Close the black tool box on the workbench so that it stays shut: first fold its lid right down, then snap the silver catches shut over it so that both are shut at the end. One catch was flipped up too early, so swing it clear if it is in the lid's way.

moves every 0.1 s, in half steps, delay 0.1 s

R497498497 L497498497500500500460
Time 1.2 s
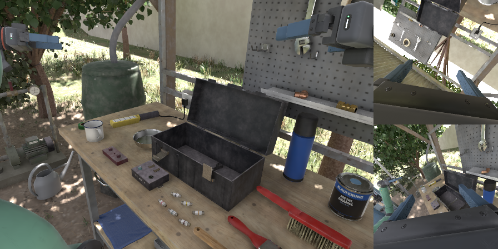C525 R552512365465523591593518531110e626611306 L400529456592512536462529588110e302628388

R497496497 L510506492504502502460
L530520483510506507460
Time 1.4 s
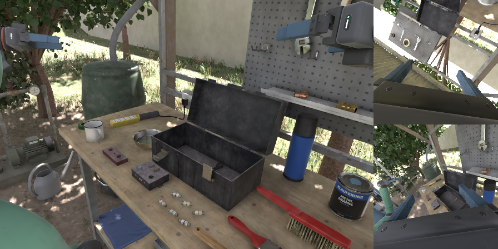C525 R552513365465523591593518531110e626611306 L400530456592512536462529588110e302628388

L555538472518510513460
L574552464525512518479
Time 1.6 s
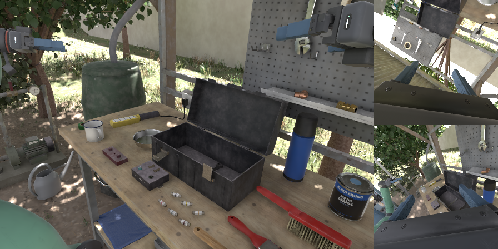C525 R552512365465523591593518531110e626611306 L405533454593514534463523590074e303630388

L585558458528512520500
L587560459528514520500
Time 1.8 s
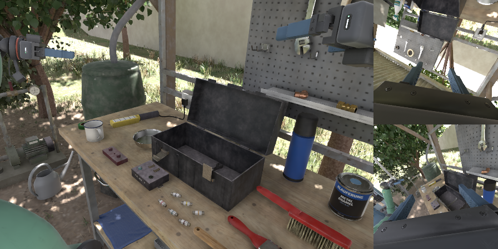C525 R552512365465523591593518531110e626611306 L414539450593517532466512593064e306632388

L585562458528514520500e540526509
L585562458528514520500
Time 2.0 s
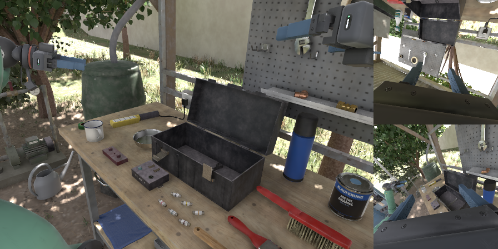C525 R552512365465523591593518531110e626611306 L423545446594520529470500596064e308634389

L585562458528514521500
L585562460528516521500
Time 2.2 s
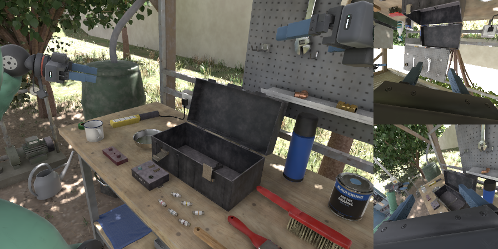C525 R552512365465523591593518531110e626611306 L433552442593525527476488596064e312637389

L585560460527516519500
L585560460527514519500
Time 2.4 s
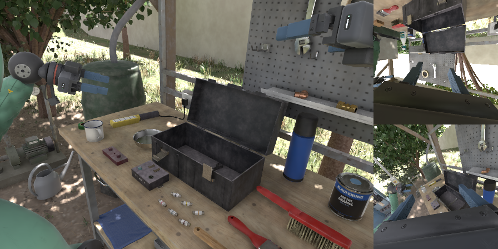C525 R552512365465523591593518531110e626611306 L442559438593529524483476596064e315637391

L585560460528514520500
L585560460528514521500e548508520
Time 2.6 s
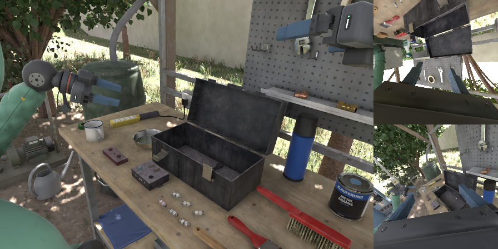C525 R552512365465523591593518531110e626611306 L451566434591533523489466593064e319639392

L587562459528514521500e554508522
L585560460528514520500
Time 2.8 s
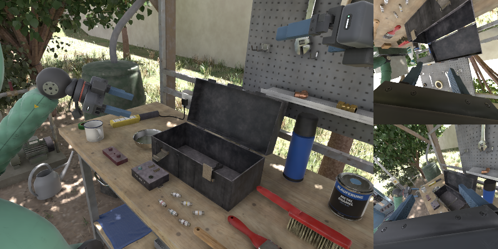C525 R552512365465523591593518531110e626611306 L461573430590538522497456590064e324639394

L585562460528514520500
L585562460528514520500
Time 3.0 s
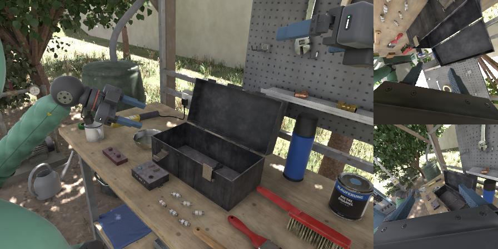C525 R552512365465523591593518531110e626611305 L470580426588542521505447585064e328640396

L584560461528514521500
L584560461528514521500
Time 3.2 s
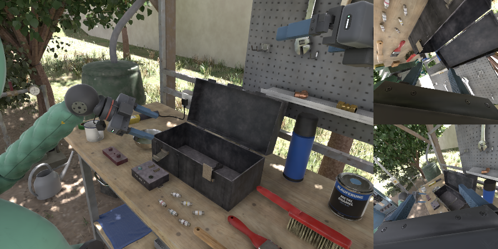C525 R552512365465523591593518531110e626611305 L479586422586547521513439578064e334640399

L584560461528514520500
L585562460528514520500
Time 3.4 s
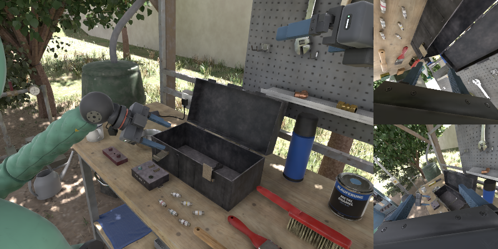C525 R552512365465523591593518531110e626611305 L489593418583551522522433571064e340639401

L585560460528514520500
L584560461528514521500
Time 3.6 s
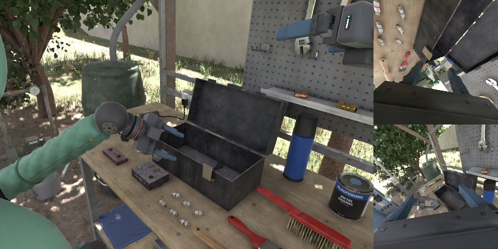C525 R552512365465523591593518531110e626610305 L498600414580555523531428562064e346638404

L573552465525512518500e569492517
L559542472520510514500e561496511
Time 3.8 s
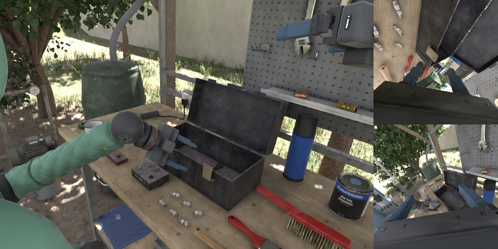C525 R552512365465523591593518531110e626610305 L507606411577558525539425553064e354637406

L535524481511506509500e539498507
L513508491505504504500
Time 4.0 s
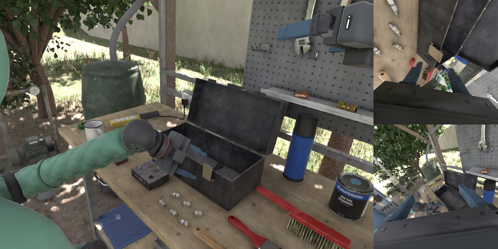C525 R552513365465523591593518531110e626610305 L513611408576560526544423547064e360636407

hold
hold
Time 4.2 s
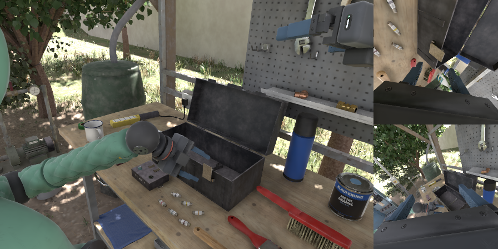C525 R552512365465523591593518531110e626610305 L514612408575561526546424545064e362636408

hold
hold
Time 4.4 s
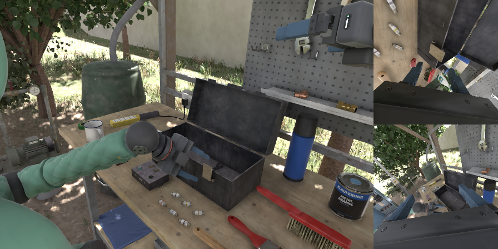C525 R552512365465523591593518531110e626610305 L514611408575561526546424545064e362636408

L499496497
L497494497
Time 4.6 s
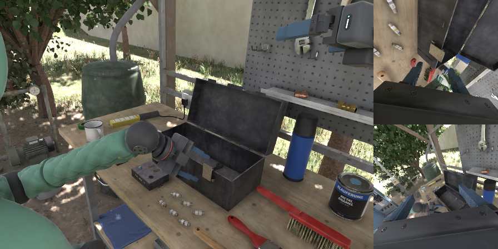C525 R552512365465523591593518531110e626610305 L514611408575561526546424545064e362636408

hold
hold
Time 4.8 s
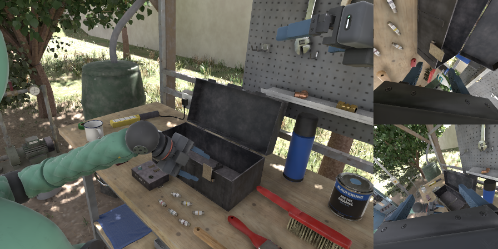C525 R552512365465523591593518531110e626610305 L514611407575561526546424545064e362636408

L496496498
hold
L500500500
L510510507
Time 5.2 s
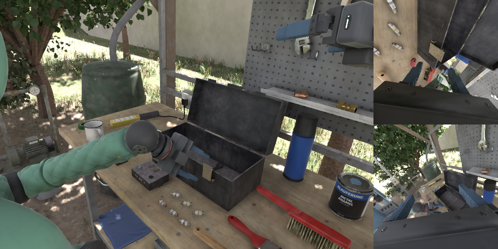C525 R552512365465523591593518531110e626610305 L513611408575561526546424545064e362636408

L518522517
L522530523
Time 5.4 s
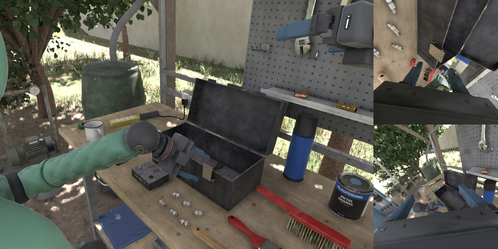C525 R552512365465523591593518531110e626610305 L514612408575561526546424545064e362636408

L523534526
L525532522
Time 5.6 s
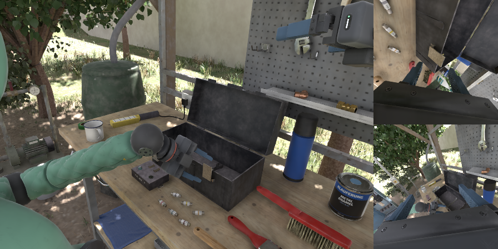C525 R552512365465523591593518531110e626610305 L517616411575561526546424546064e363637407

L522526519
L511512509
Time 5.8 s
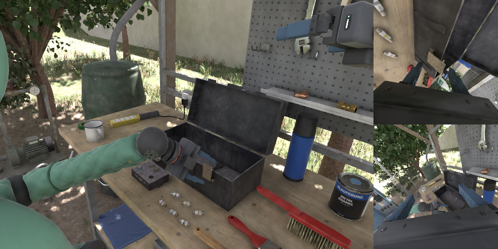C525 R552512365465523591593518531110e626610305 L520619414575561526546424545064e365639406

hold
hold
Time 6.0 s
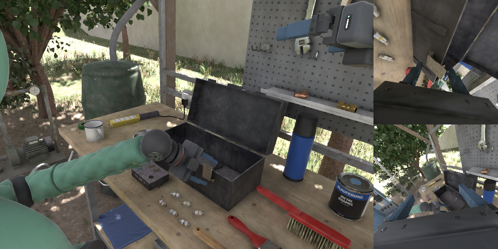C525 R552512365465523591593518531110e626610305 L522621415575561526546424546064e366639406

L496496498502500501462
hold
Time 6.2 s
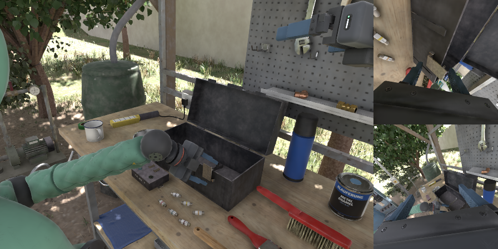C525 R552512365465523591593518531110e626610305 L522621415575561526546424545064e366639406

hold
L497498497
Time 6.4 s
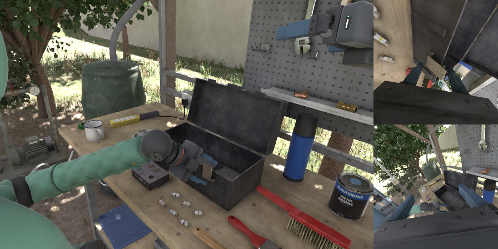C525 R552512365465523591593518531110e626610305 L522621415575561526546424545052e366639406

hold
hold
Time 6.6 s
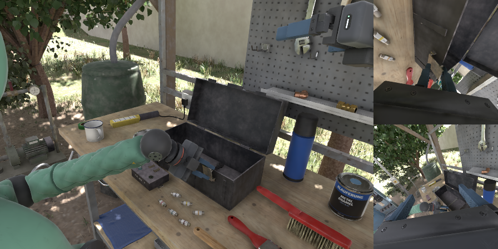C525 R552512365465523591593518531110e626610305 L521621415575561526546424545026e366639406

L498498499502500496500
L495498496509500489500
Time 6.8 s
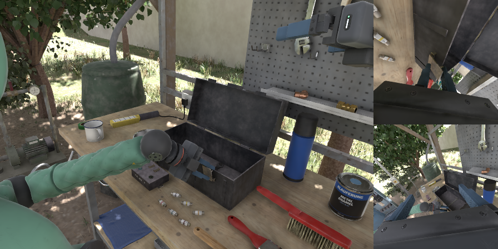C525 R552512365465523591593518531110e626610305 L521621415575561526546424545026e366639406

L491498491516500483500
L488500488520500481500
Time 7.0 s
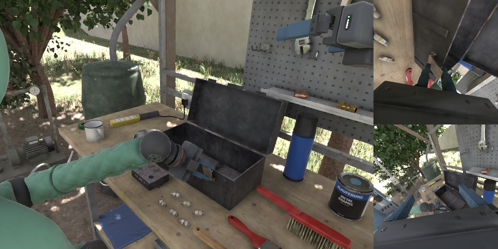C525 R552512365465523591593518531110e626610305 L521622415577558528544421543026e364641405

L486502487517500482516
L483506484
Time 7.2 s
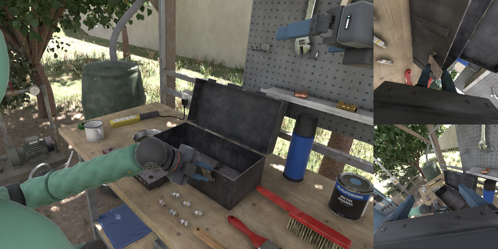C525 R552512365465523591593518531110e627610305 L520622414580550532538415538026e361645402

L480510477503500499500
L475510473495500506500
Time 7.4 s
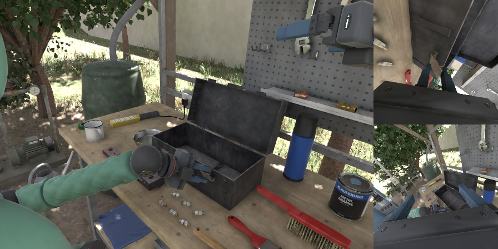C525 R552512365465523591593518531110e626610305 L519623413583545534534412534032e359649400

L470502471489500510500
L465474466489500510500
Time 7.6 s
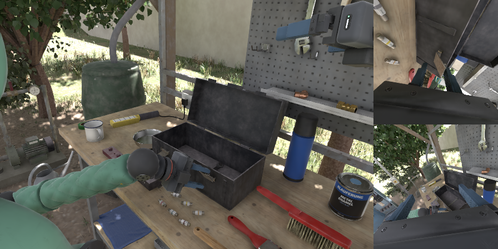C525 R552512365465523591593518531110e626610305 L516624410582547533536414535042e357649399

L466448473491498509484
L486430507495496511500
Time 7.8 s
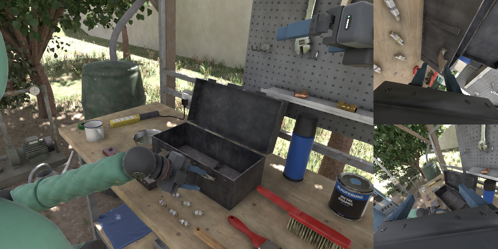C525 R552512365465523591593518531110e626610305 L513622407580552531539417539042e356647400

L509428544497494512500
L528432568499492511500
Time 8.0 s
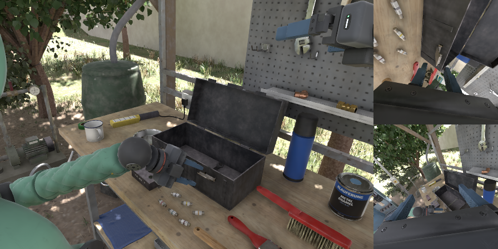C525 R552512365465523591593518531110e626610305 L511616407577555531541419541041e357641404

L536436580502492510500
L538436586502492510500
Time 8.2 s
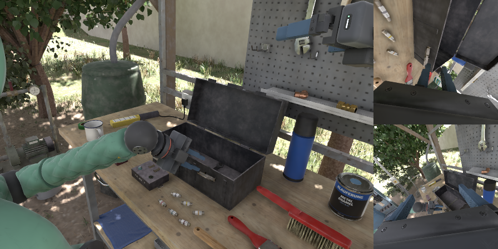C525 R552512365465523591593518531110e626610305 L514609414574558533544421543026e362634409

L535440582501492507500e557440529
L536440585503490508500e561440526
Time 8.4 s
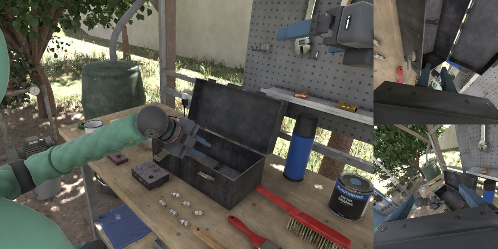C525 R552513365465523591593518531110e626610305 L518603424571561535545422544026e367625413

L538440586503490508500e562436524
L537440583503492508500e561432521
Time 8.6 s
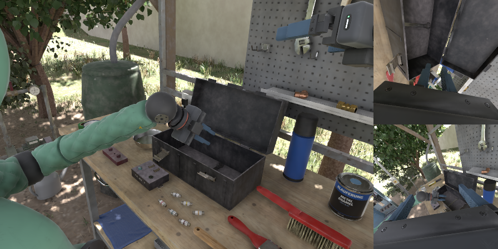C525 R552512365465523591593518531110e627610305 L522597433568563538546423545026e373619416

L536440585502492510500e562432518
L536438585502490510500
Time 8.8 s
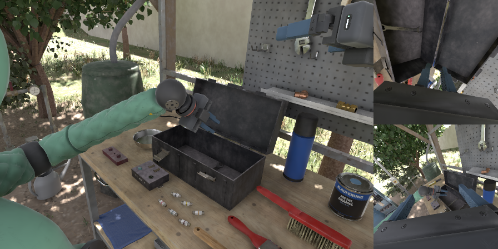C525 R552512365465523591593518531110e627610305 L527591442565565540547425546026e379612418

L537438583503490508500
L537440583503492508500
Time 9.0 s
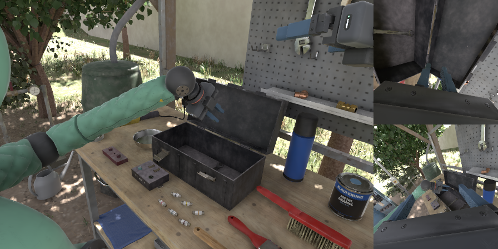C525 R552512365465523591593518531110e627610305 L531585451561567542549426547026e385604420

L538438586503492508500
L536438585503490508500
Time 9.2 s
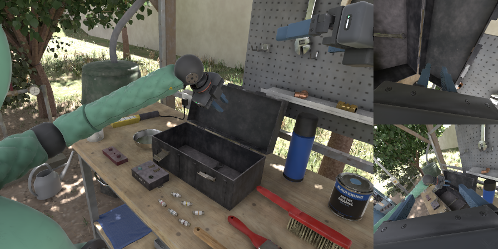C525 R552512365465523591593518531110e627610305 L535579460557569544550428548026e391596421

L534442579501490507500e578432494
L528448568502492505500e572442491
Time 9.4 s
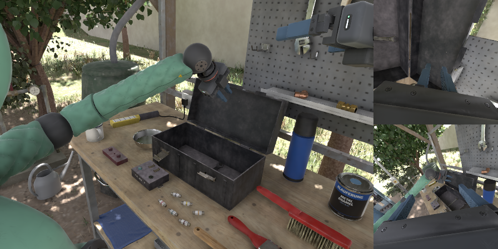C525 R552512365465523591593518531110e627610305 L539573469554570546550429549026e397587421

L521462549502496505500e558460489
L508480526
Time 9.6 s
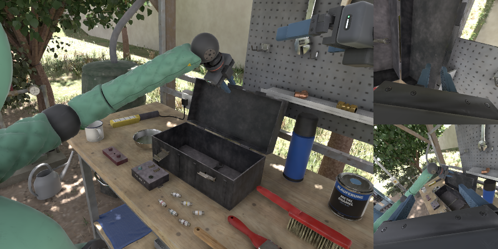C525 R552512365465523591593518531110e627610305 L543567477551572548551430551026e404581421

L499490506502498501500
hold
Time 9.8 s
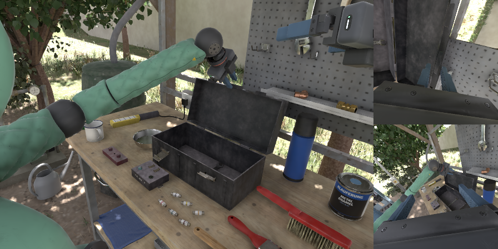C525 R552513365465523591593518531110e627609305 L544565481549572548552431551026e407578420

hold
hold
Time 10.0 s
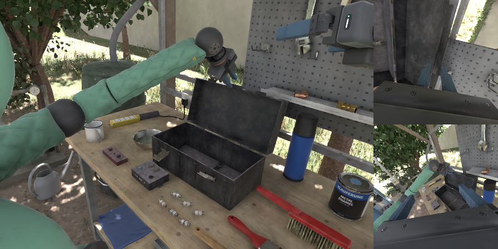C525 R552512365465523591593518531110e627609305 L544565481549572549551431551026e407578420

L501500498
L506508507
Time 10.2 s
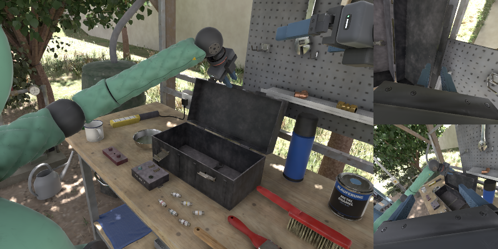C525 R552512365465523591593518531110e627609305 L544565481549572549551431551026e407578420

L513518515
L519526522
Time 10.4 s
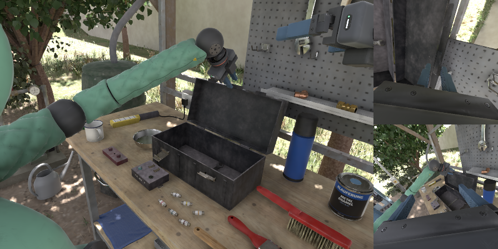C525 R552512365465523591593518531110e627609305 L545566482549572549551431551026e408578420

L520530524500498500500
L520526523
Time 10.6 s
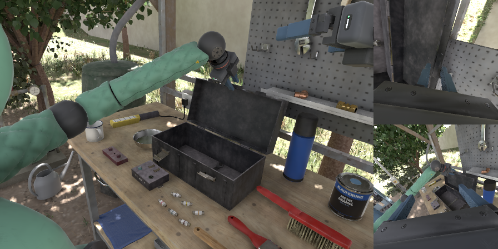C525 R552512365465523591593518531110e627609305 L547569484549572549551431551026e410579419

L516518514501498498500
L489502491503498497500
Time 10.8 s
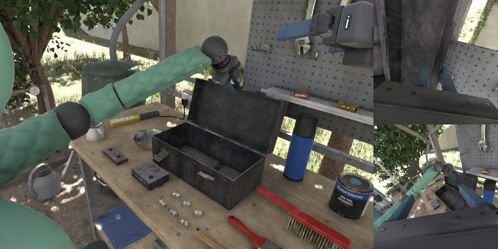C525 R552512365465523591593518531110e627609305 L550573487548572549551431551026e413579419

L464488464504500495500
L444478445508500493500e447532511
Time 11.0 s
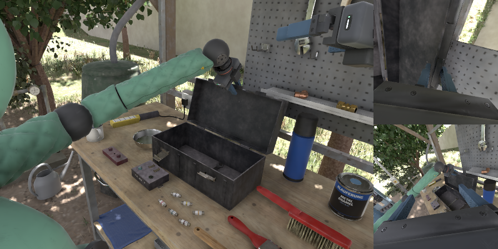C525 R552513365465523591593518531110e627609305 L550574487548572550550430551026e412580419

R494496499501500498460 L433480434509500491500e434544509
R498502510495502496460 L432488431509500489500
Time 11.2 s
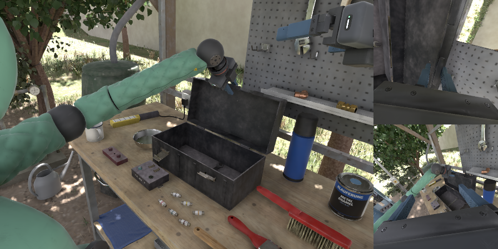C525 R552512365465523591593518531110e627609305 L545572481550569552548428549026e404583420

R502508525489502491460 L432496431511500490500
R503514541483504485460 L434506432511500490500
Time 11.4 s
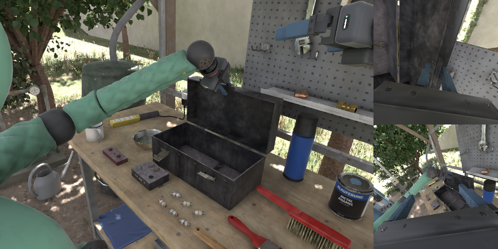C525 R552513366466524591594517531109e627609304 L538570475553565555545424547026e396587422

R503518552481504480460 L438512434509500489500
R502520558477506478460 L447516443509500489500
